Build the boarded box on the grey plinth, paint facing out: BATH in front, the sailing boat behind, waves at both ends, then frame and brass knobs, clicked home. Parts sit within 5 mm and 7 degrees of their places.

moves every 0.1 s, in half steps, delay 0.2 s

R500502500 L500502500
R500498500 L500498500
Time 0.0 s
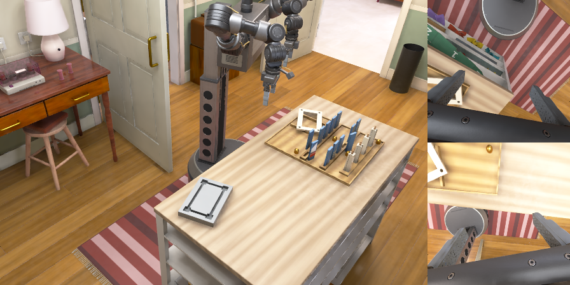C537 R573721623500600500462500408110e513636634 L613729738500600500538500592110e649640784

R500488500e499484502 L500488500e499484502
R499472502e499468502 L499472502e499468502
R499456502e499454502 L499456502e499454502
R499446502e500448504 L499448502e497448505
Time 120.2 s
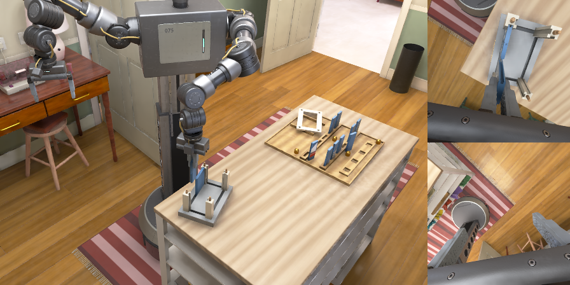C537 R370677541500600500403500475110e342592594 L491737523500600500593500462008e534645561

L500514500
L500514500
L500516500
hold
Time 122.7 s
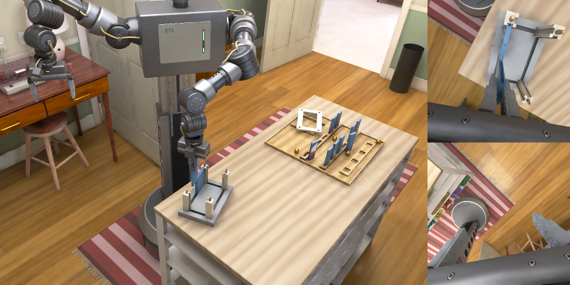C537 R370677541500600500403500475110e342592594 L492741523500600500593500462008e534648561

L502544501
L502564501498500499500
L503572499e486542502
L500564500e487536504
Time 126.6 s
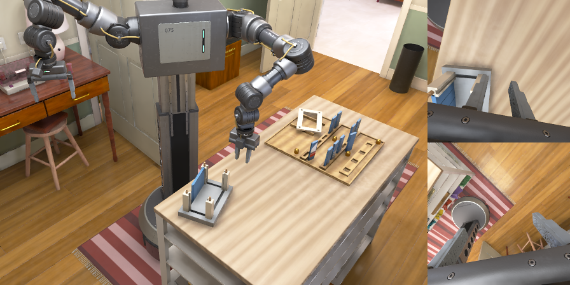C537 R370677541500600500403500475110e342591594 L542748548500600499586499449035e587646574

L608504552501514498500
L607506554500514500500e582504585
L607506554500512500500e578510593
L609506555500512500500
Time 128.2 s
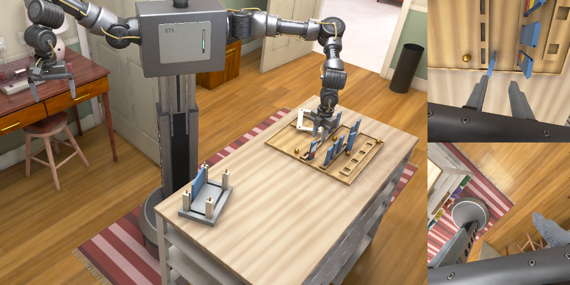C537 R370677541500600500403500475110e342592594 L630751591500600500562500422035e632649642

L608506552500512500500
L607506554500510500500
L605506550501508498500
L598506549501506498500
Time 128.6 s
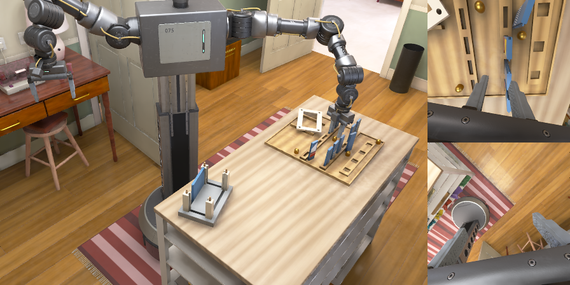C537 R370677541500600500403500475110e342592594 L651752601499600500555500417035e633651650

L577504538
L552502525
L526502511
L510502503
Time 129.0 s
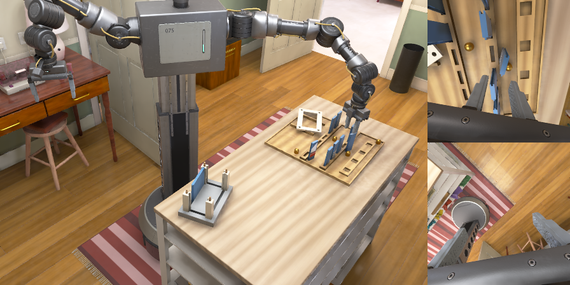C537 R370677541500600500403500475110e342592594 L669752610499600500552500414035e633652649

hold
hold
hold
hold
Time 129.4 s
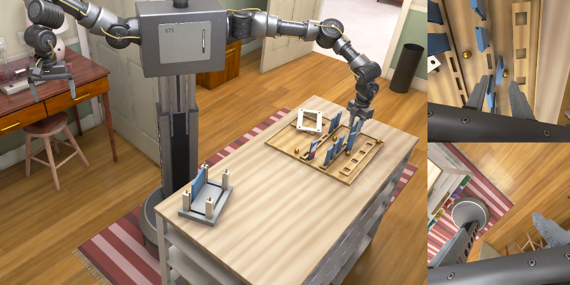C537 R370677541500600500403500475110e342592594 L674752613500600500551500414035e632653647

L502518501
L502534501e497524492
L500550500
L500556500
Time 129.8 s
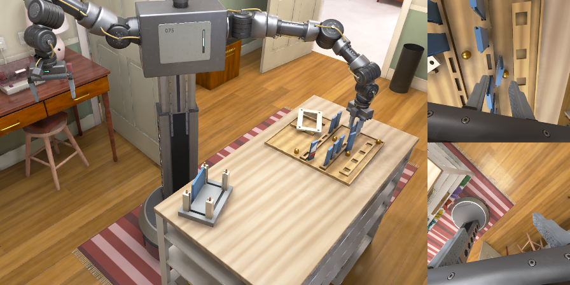C537 R370677541500600500403500475110e342592594 L674753612500600500551500414035e632654647

L501550498
L501538498
L500522500
hold
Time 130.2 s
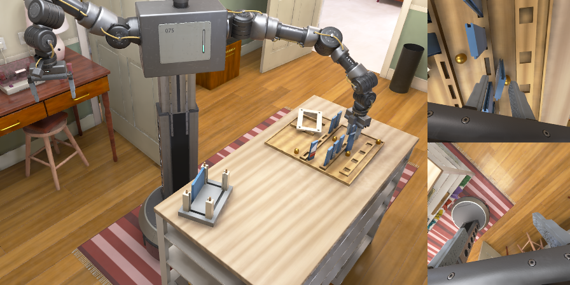C537 R370677541500600500403500475110e342592594 L674764612500600500551500414035e631660643

hold
L502502501500500500465
hold
hold
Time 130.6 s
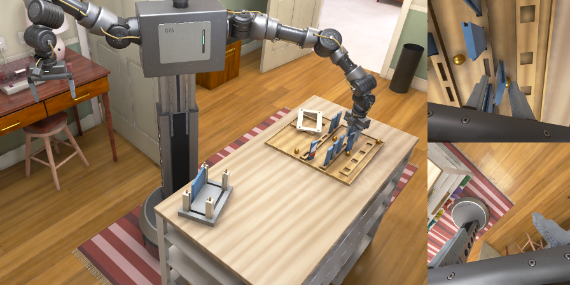C537 R370677541500600500403500475110e342592594 L674765612500600500551500414035e631662643

hold
hold
hold
hold
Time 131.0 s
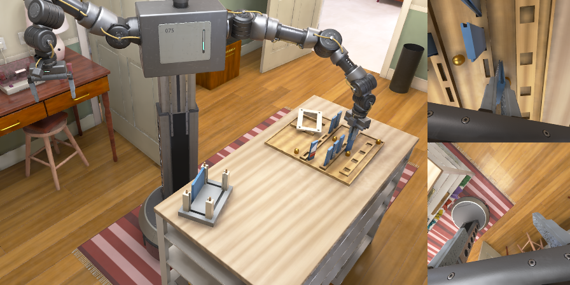C537 R370677541500600500403500475110e342592594 L675766612500600500551500414008e631662642

hold
L500482500
L500458500
L500426500
L497406501
L494394499
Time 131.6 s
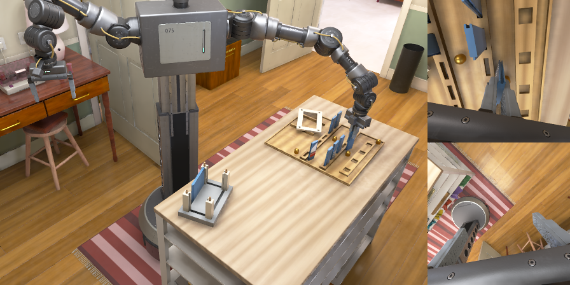C537 R370677540500600500403500475110e342592594 L675762612500600500551500414008e632659644

L488396496
L465410484
L440430473500502500500
L417452461500506500500
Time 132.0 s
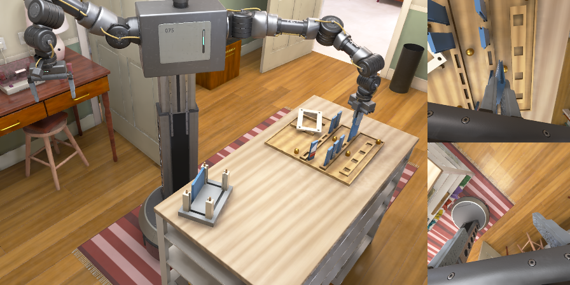C537 R370677541500600500403500475110e342592594 L674741612500600500551499414008e633650652

L401470455502510501500
L394484452502514501500e499488497
L391492450499518502500e499490488
L393496451499520502500e499490477
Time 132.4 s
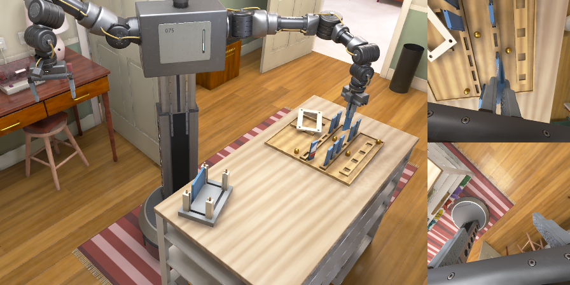C537 R370677541500600500403500475110e342592594 L659730606501600500548499412008e633647658

L390498452501522503500e499490463
L391498450501522503500e499482454
L391500450499522502500e496478446
L391498450499522502500e491478435
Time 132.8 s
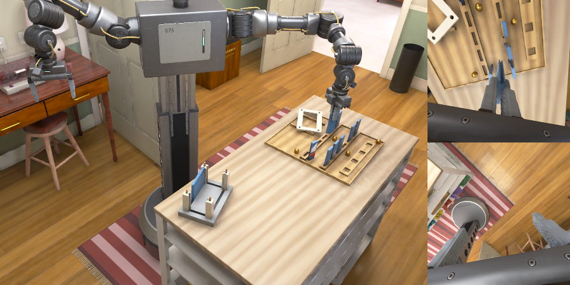C537 R370677541500600500403500475110e342592594 L638728596501600500536500407008e633645654

L392498453501522503500e490474429
L392498453502522501500e485468420
L393496451500522500500
L394498452499520502500
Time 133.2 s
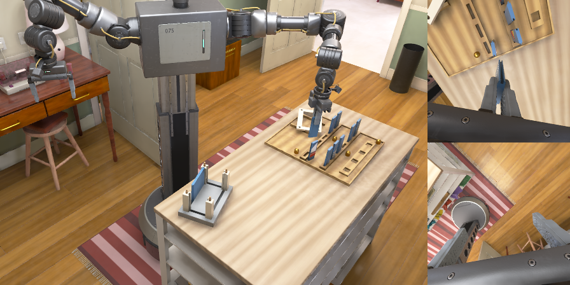C537 R370677541500600500403500475110e342592594 L616728586501600500522500402008e631641641

L392498453501522503500
L393496453501522503500
L392496453500522500500e454478402
L394496452500520500500
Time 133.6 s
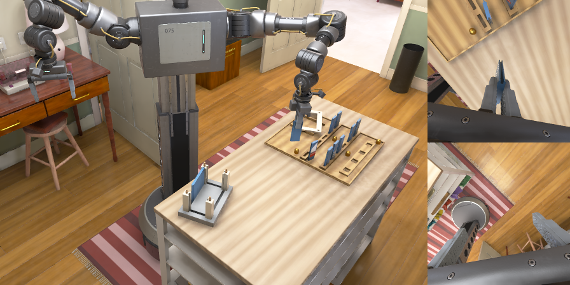C537 R370677541500600500403500475110e342592594 L597727578500600500509500400008e626637623

L394496452500522500500
L394498452499522502500
L393498453499522502500
L394496452500522500500e421488414
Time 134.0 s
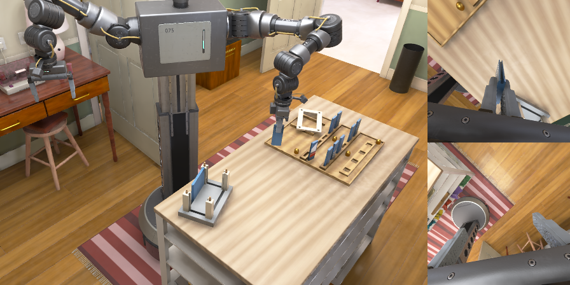C537 R370677541500600500403500475110e342592594 L573725567501600500492500400008e615634603

L393496453500522500500e412484418
L394496452500520500500
L393498453499520502500
L393498453499518502500
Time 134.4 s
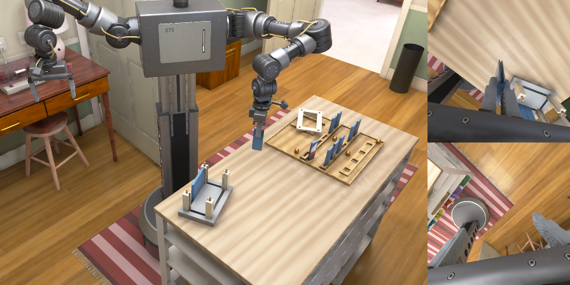C537 R370677541500600500403500475110e342592594 L552724557500600500476500403008e600632585

L398502454500516500500
L403510456500510500500
L414522462500506500500e415510460
L436540471
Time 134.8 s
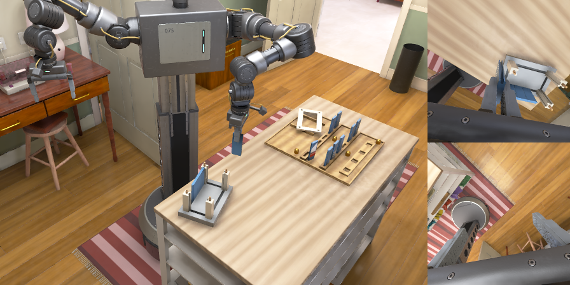C537 R370677541500600500403500475110e342592594 L531724548500600500464500407008e581632573

L460554481
L482558491497500501500
L497548496
L502530501
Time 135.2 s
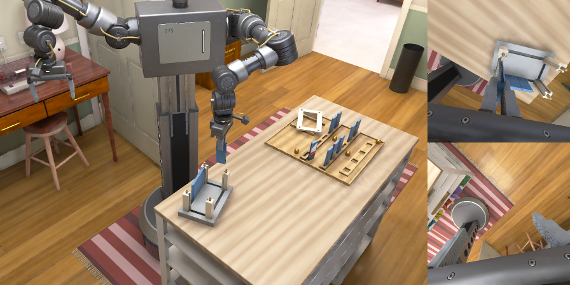C537 R370677541500600500403500475110e342592594 L517731542500600501462501408008e567637566

hold
hold
hold
hold
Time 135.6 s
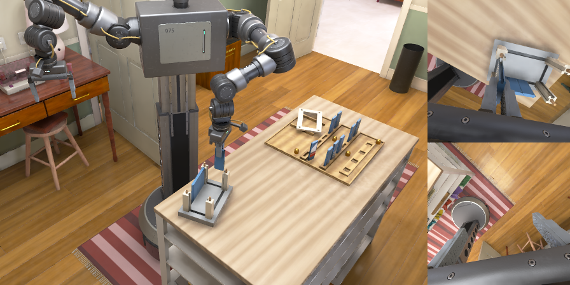C537 R370677541500600500403500475110e342592594 L516737541500600500462500408008e565642565

L503504499
L504508500
L504512500500498500500
L502514501
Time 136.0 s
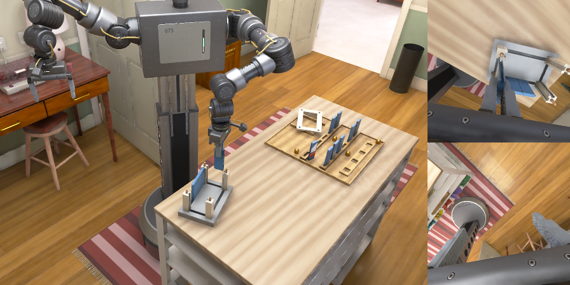C537 R370677541500600500403500475110e342592594 L516737541500600500462500408008e565642565

L500516500
L500516500
hold
L499506502
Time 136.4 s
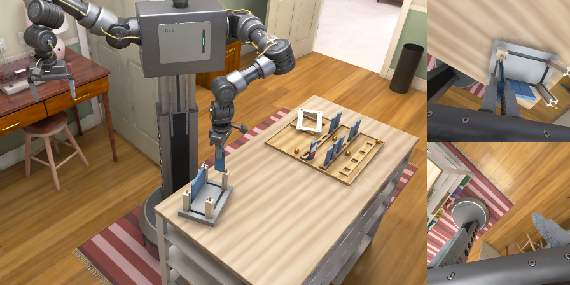C537 R370677541500600500403500475110e342592594 L517740541500600500463500407008e566644565

hold
hold
hold
L500520500
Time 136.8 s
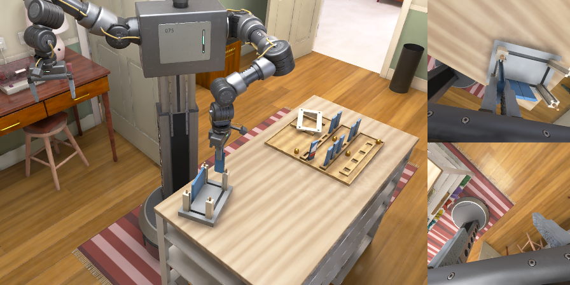C537 R370677541500600500403500475110e342592594 L516741541500600500463500407008e565645565

L503542499502500501500
L503564499
L503574499
L502564501
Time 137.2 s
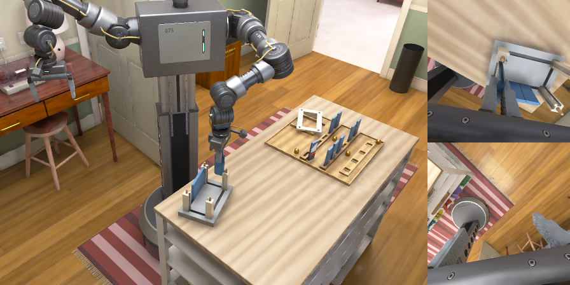C537 R370677541500600500403500475110e342592594 L516744541500600500463500407008e565648565

L502548501e494526499
L500538500e491518500
L500536500e493520501
L500532500e495520502
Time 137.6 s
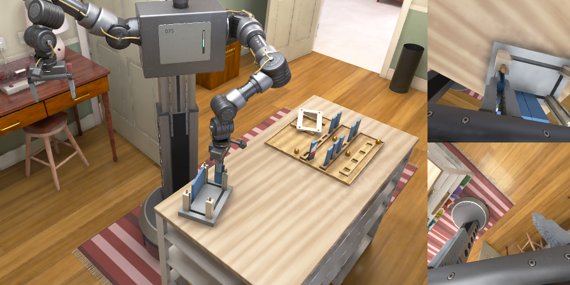C537 R370677541500600500403500475110e342592594 L517758541500600500463500407008e564656564

L502534501e497522501
L503522499e497512501
L502516501e497506501
L500508500
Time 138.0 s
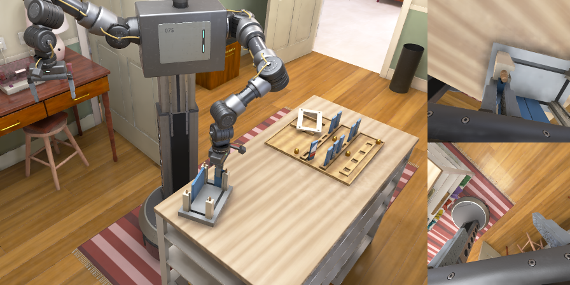C537 R370677541500600500403500475110e342592594 L517763541500600500463500407008e562661565

hold
L500504500
hold
hold
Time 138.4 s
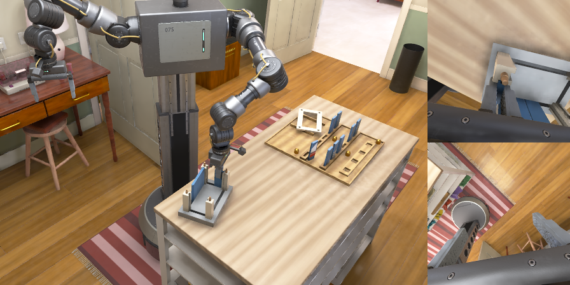C537 R370677541500600500403500475110e342591594 L517765541500600500463500407008e562662565

L502504501500500500527
hold
hold
L500504500
hold
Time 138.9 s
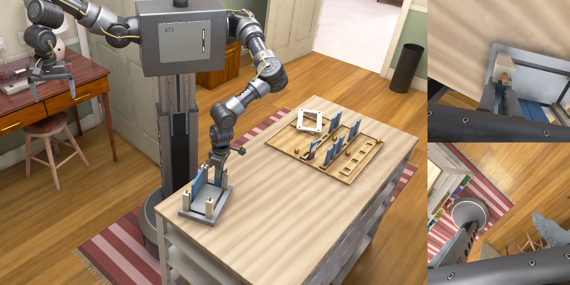C537 R370677541500600500403500475110e342591594 L517765541500600500463500407020e562662565

hold
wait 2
L500490500
L500472500
L502446501
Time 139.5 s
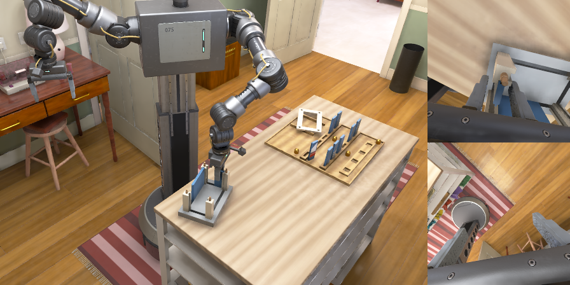C537 R370677541500600500403500475110e342591594 L517765541500600500463500407035e562662565

L505422503
L522414509
L547424522
L574448536500496500500e579452530
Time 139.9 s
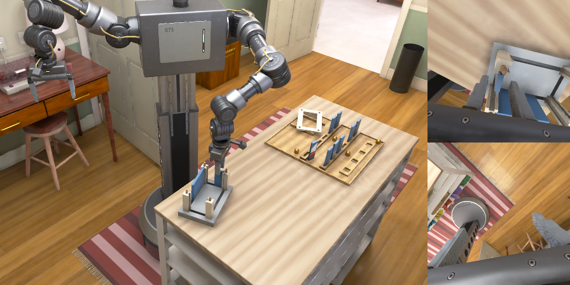C537 R370677540500600500403500475110e342591594 L517755541500600500463500407035e564655565

L593470546500490500500e590462540
L602486551502484501500
L606496553502478501500
L606504553502474501500
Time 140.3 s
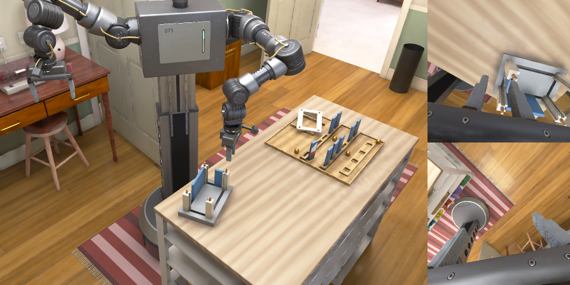C537 R370677541500600500403500475110e342592594 L530743547500600499465500406035e579645570

L606506553500474500500
L604508552501474498500
L606506551501472498500e579492577
L604506552500472500500
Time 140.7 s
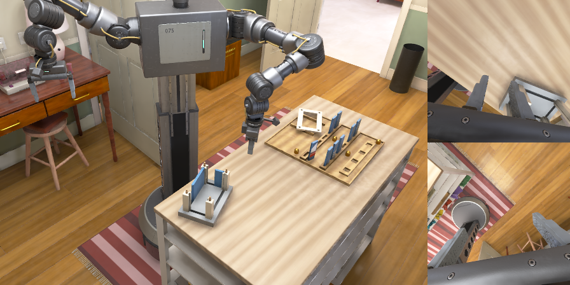C537 R370677541500600500403500475110e342592594 L549742556499600500479500402035e599645583

L606506553500472500500
L606508553500474500500
L606506551500474500500
L606506553501472498500
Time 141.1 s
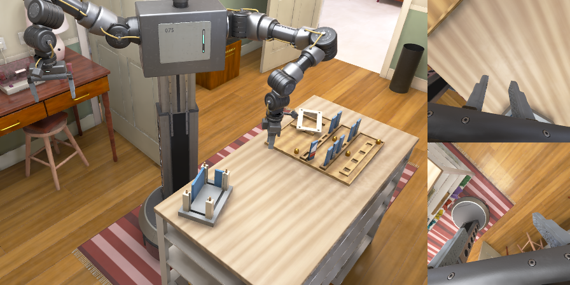C537 R370677541500600500403500475110e342592594 L572743568500600500501500400035e615645600

L604506552501472498500e544500597
L604506552500472500500e537500598
L604506552500474500500e532500598
L605506550500474500500e524504592
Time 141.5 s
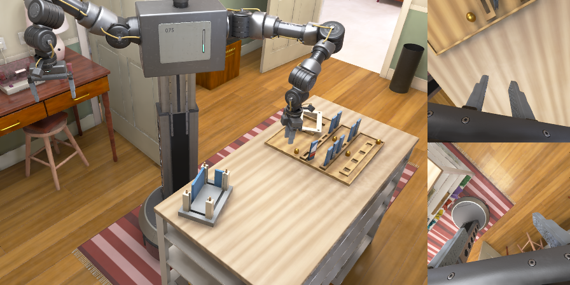C537 R370677541500600500403500475110e342592594 L594744578500600500519500402035e626646620

L606506551501474498500e520506587
L606506553501472498500e516508583
L606506553501472498500e512514576
L604506552500474500500
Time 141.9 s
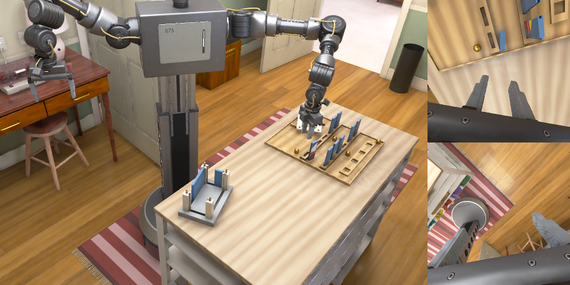C537 R370677541500600500403500475110e342592594 L615745589499600500537500407035e631647639

L604508552500474500500
L603506549498478499500
L601506548499484497500
L588504544501490498500
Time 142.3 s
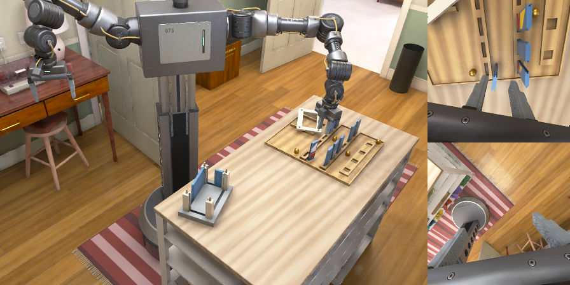C537 R370677541500600500403500475110e342592594 L636746599499600500554500416035e633649653

L563504531501494498500
L536504517
L515502506
hold
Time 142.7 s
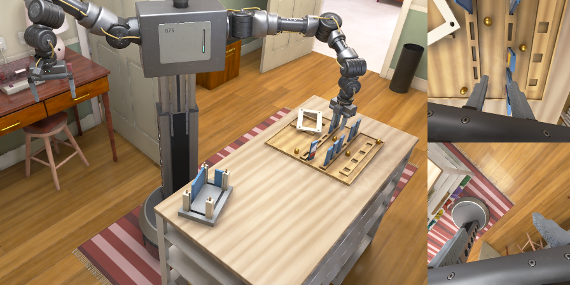C537 R370677541500600500403500475110e342592594 L653746608500600500561500421035e633650658

L500502500
hold
B500500501
L500502500 B500500511
B500500529
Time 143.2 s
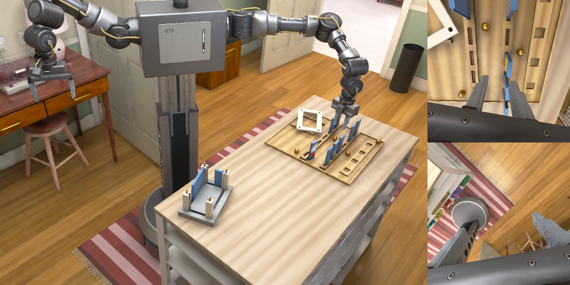C537 R370677541500600500403500475110e342592594 L655746609500600500561500421035e633650658

R503502499 L501502503 B500500546
L504504505 B500500554
R506500501 B500500552
B500500541
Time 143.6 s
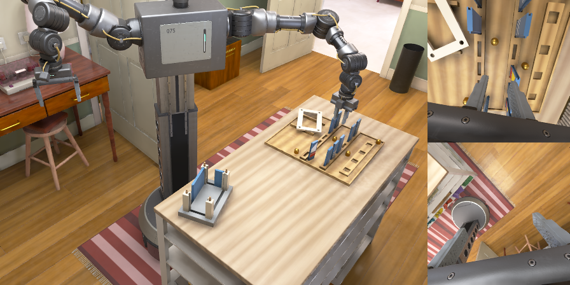C537 R379677533500600500406500467110e347592584 L658746623501600500567500426035e632650671

B500500524
R492504498 L495498497
L495498493
R494504499
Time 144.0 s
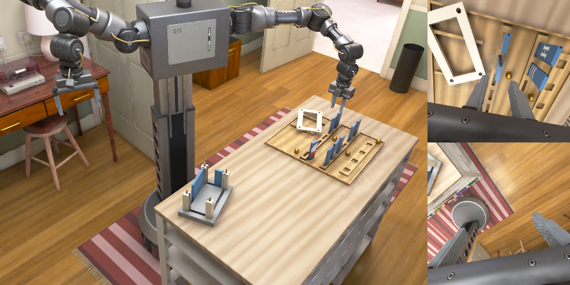C537 R396677523500600500410500456110e357592569 L662747647500600500576500435035e629650692

hold
hold
R504500502
hold
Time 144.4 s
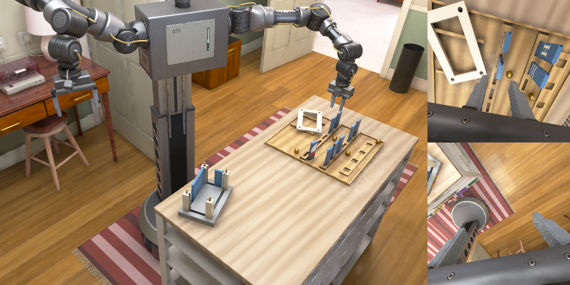C537 R395677522500600500410500456110e357592569 L661746647500600500576500435035e629650691

hold
hold
L499516497
L501532498
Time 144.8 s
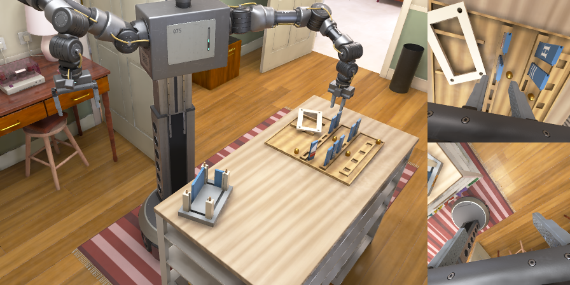C537 R396677523500600500410500456110e357592569 L661747647500600500576500435035e629650691

L501550498
L501558498
L501562498
L500558500
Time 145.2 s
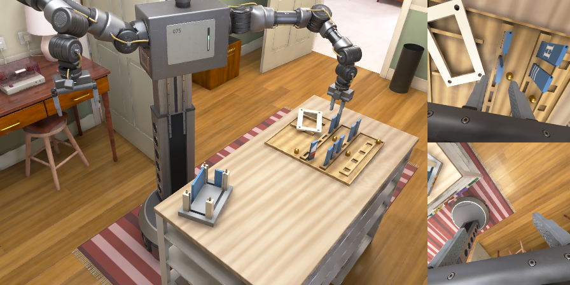C537 R396677523500600500410500456110e357592569 L661752646500600500576500435035e629652689

L497548501
L500536500
L500522500
hold
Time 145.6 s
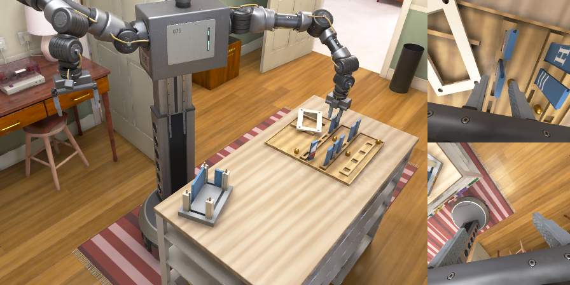C537 R396677523500600500410500456110e357592569 L661763646500600500576500435035e630656684

hold
L500500500500500500465
hold
hold
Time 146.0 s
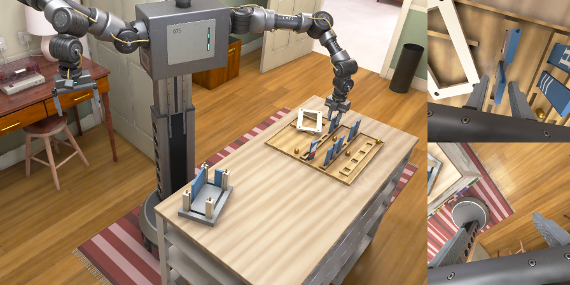C537 R396677523500600500410500456110e357592569 L661766646500600500576500435035e630657683

hold
hold
hold
hold
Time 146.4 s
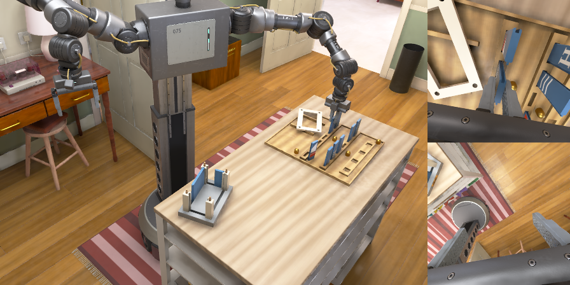C537 R396677523500600500410500456110e357592569 L661765646500600500576500435009e630657683

hold
L500482500
L498458499
L485432490
L465418480
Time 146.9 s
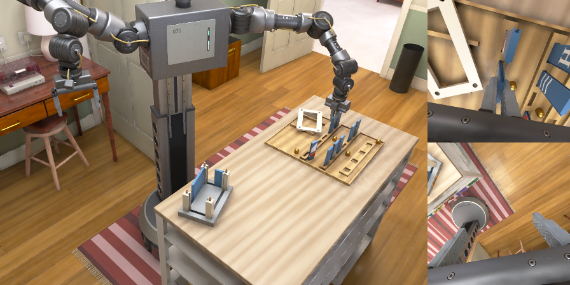C537 R396677523500600500410500456110e357592569 L661764646500600500576500435008e630656683

L442422463500504500500
L422436450500508500500
L410456439502512501500e505482487
L405470435501516503500e505482469
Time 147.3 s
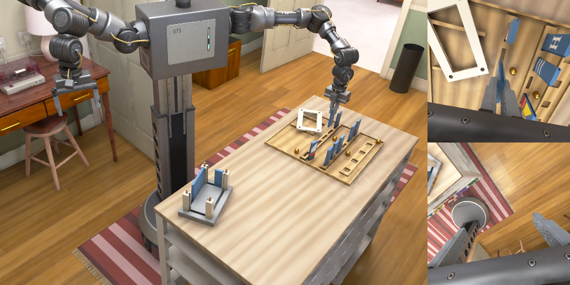C537 R396677523500600500410500456110e357592569 L657751643501600500576499435008e629651690

L402480433501522503500e508484455
L400486432499526502500
L401488435500528500500
L400488437502528501500
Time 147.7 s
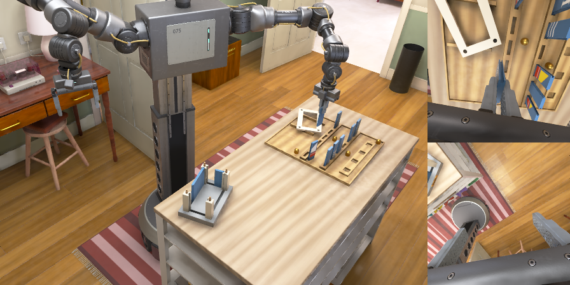C537 R396677523500600500410500456110e357592569 L639742631501600500569499428008e630648685

L399488434501528503500
L399488434499528502500e499482407
L399488434499528502500e494482400
L401486435500528500500
